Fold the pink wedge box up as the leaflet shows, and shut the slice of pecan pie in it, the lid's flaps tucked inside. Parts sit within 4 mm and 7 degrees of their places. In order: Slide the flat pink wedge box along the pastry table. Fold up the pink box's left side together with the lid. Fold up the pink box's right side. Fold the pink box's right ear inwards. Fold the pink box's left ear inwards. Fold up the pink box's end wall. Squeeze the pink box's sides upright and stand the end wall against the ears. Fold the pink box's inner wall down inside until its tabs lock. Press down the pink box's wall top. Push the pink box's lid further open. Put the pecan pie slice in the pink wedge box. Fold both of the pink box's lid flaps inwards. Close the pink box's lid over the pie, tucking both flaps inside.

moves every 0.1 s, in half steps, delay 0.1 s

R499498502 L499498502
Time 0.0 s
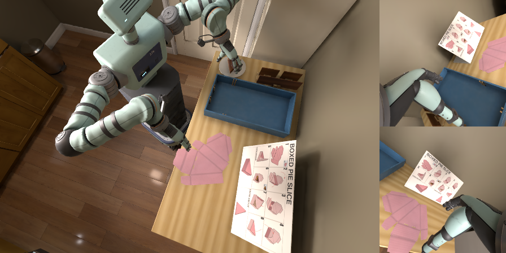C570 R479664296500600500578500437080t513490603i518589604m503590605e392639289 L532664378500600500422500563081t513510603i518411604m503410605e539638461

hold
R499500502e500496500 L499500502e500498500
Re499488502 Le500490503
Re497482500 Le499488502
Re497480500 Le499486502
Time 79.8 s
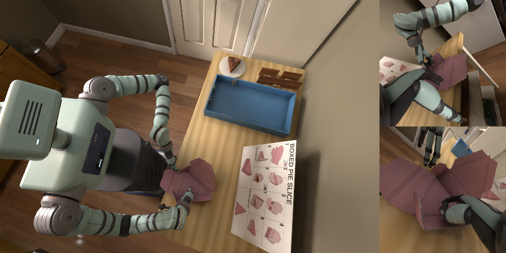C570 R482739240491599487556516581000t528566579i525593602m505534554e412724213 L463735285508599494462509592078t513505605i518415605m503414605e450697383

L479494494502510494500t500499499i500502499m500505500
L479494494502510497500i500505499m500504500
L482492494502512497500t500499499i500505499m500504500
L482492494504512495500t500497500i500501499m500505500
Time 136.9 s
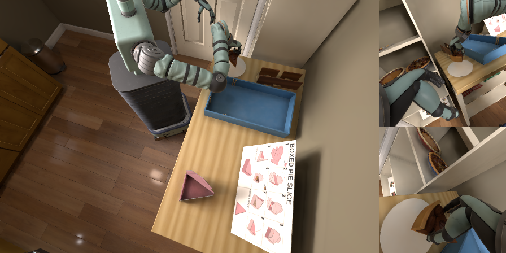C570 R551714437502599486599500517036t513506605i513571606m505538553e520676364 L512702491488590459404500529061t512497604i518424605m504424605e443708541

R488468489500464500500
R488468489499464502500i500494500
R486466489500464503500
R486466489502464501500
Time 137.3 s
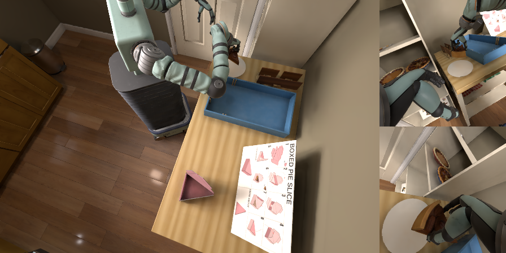C570 R549708434506599487590500544036t513506605i513571606m505538553e518673356 L512702491488590459404500529061t512497604i518424605m504424605e443708541

R487468488500464500500
R487468488500464500500
R488468489500464500500t499505500
R488468489500464500500
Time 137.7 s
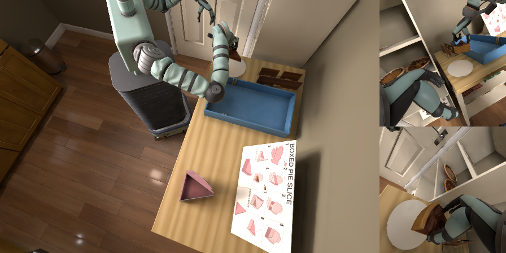C570 R547701432509599490574500567036t513506605i513571606m505538553e515670348 L512702491488590459404500529061t512497604i518424605m504424605e443708541

R487468490500464500500
R487468490500464500500
R487468488500464500500e490496483
R487468488500464500500
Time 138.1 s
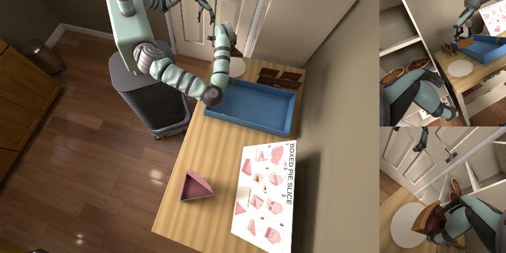C570 R544694430512599493550500587036t512506605i513571606m505538553e512667342 L512702491488590459404500529061t512497604i518424605m504424605e443708541

R488468489500464500500
R488468489499464502500
R487468488499464502500
R487468488500464500500
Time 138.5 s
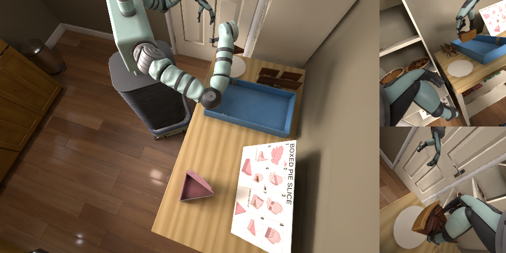C570 R542688427513599496528500596036t512506605i513571606m505538553e511665340 L512702491488591459404500529061t512497604i518424605m504424605e443708541

R487468490500464500500
R487468490500464500500
R488470489500468500500
R492480494500480500500
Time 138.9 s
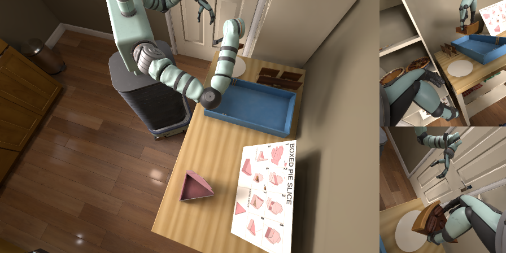C570 R540682425514599500500500600036t512506605i513571606m505538553e511663339 L512702491488591459404500529061t512497604i518424605m504424605e443708541

hold
R497496500
hold
R497496500500500500500
hold
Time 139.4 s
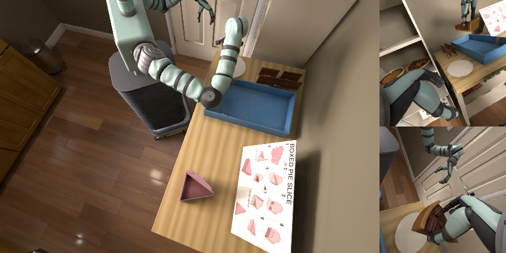C570 R539680424514599501491500600036t512506605i513571606m505538553e511662339 L512702491488591459404500529061t512497604i518424605m504424605e443708541

B499499500
B497494498
R497496498 B495488496
B492482494
Rt501506500 B488476493
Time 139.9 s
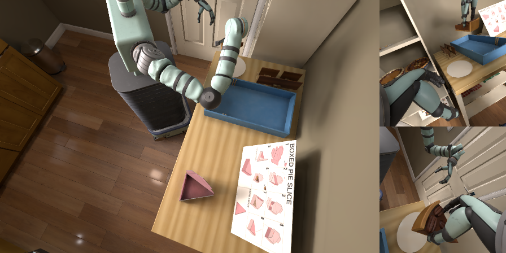C570 R539680422514599501492501600036t512506605i513571606m505538553e510662335 L512702489487590459404500529061t512497604i518424605m504424605e443708538

B486470491
B483464489
B481459487
B478454486
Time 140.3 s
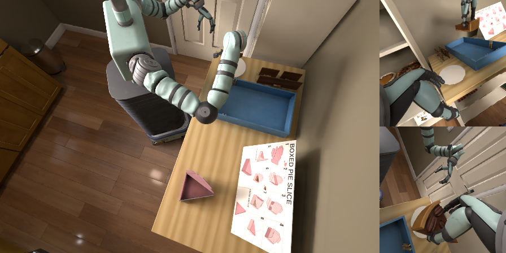C570 R536680404514599501495500600035t513506605i513571606m505538553e505662319 L511702471486590460405500532061t512497604i518424605m504424605e444708524

B476451485
B474447483
B473443482
B472441482
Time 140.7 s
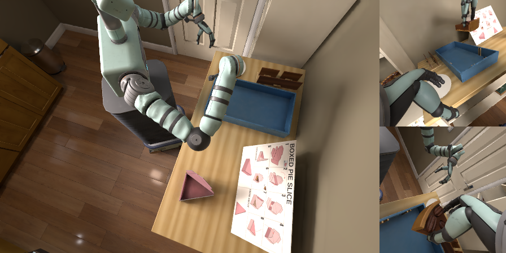C570 R531680375514599500499500600035t513506605i513571606m505538553e496662291 L509702443484590460407500536061t512497604i518424605m504424605e444708499

B471439481
B469437480
B469436480
B469436480
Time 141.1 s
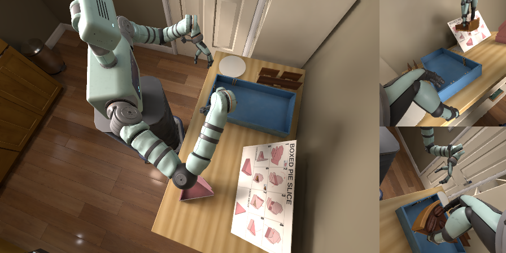C570 R523680338514599499505500600035t513506605i513571606m505538553e482662257 L505702408482590461409500542061t512497604i518424605m504424605e443708468

B469436480
B469437480
B470438481
B472441482
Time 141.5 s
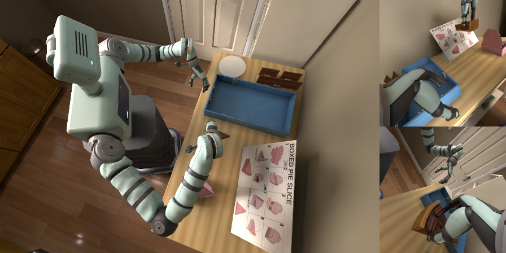C570 R511680301514599498511500599035t513506605i513571606m505538553e466662223 L497702371480591463412500547061t512497604i518424605m504424605e440708435

B473444482
B474446483
B476450484
B478455486
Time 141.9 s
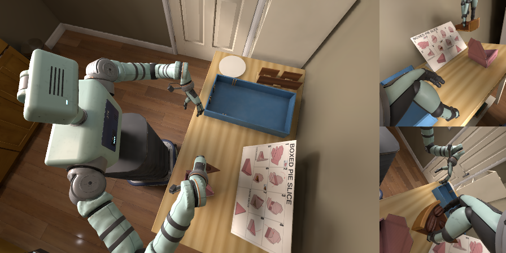C570 R499680268514599498517500599035t513506605i513571606m505538553e450662193 L489702339478591464415500552061t512497604i518424605m504424605e435708406

B481459487
B483464489
B486470491
B488476493
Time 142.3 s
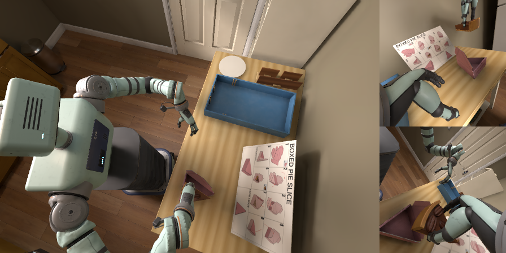C570 R488680242513599497521500598035t513506605i513571606m505538553e435662168 L482702314476591465417500556061t512497604i518424605m504424605e430708382

B491481494
B494487496
B497494498
hold
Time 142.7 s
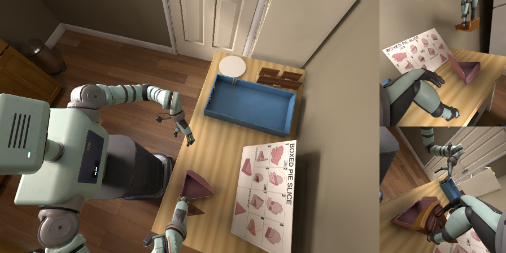C570 R484680234514599497523500597035t513506605i513571606m505538553e431662162 L478702306476591465418500557061t512497604i518424605m504424605e429708376

hold
hold
hold
hold
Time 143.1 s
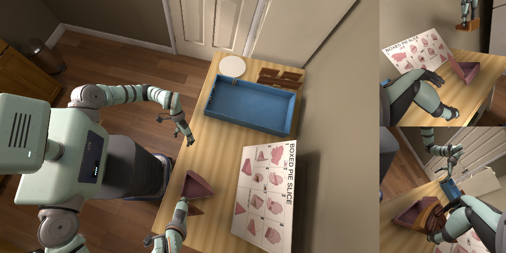C570 R484680234513599497523500597035t513506605i513571606m505538553e431662161 L479702306475590465418500557061t512497604i518424605m504424605e429708375

R499534504
R502572514
R503584520
R503580520500502500500
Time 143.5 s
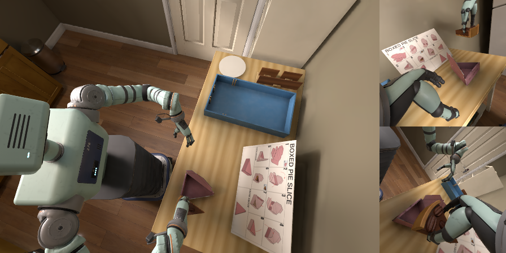C570 R485690236513599497523500597035t513506605i513571606m505538553e430670163 L478702305476591465418500557061t512497604i518424605m504424605e429708375

R503576520t499505499i501494499
R505572524
R506562532
R508552539t500509500i500492500
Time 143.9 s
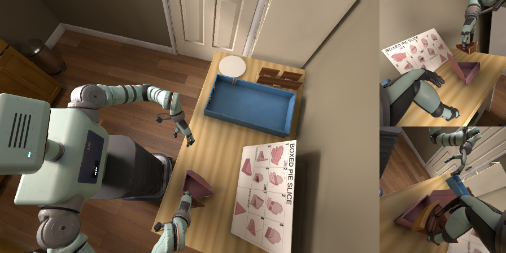C570 R486706240513599497523500597035t512506604i513570606m505538553e430678165 L478702306476591465418500557061t512497604i518424605m504424605e429708375

R510548543e516544539
R510540543
R505522526t501509499i501491499
R500504510
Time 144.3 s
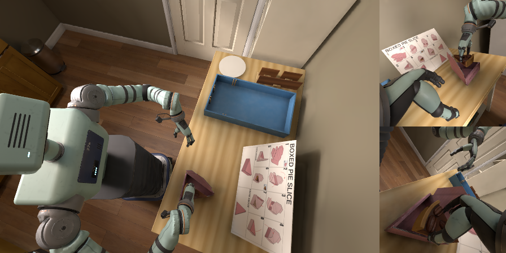C570 R489718249513599497523500597034t512507605i513570606m505538553e434688174 L479702306476591465418500557061t512497604i518424605m504424605e429708375

hold
hold
R502524507500502497500
R506552515
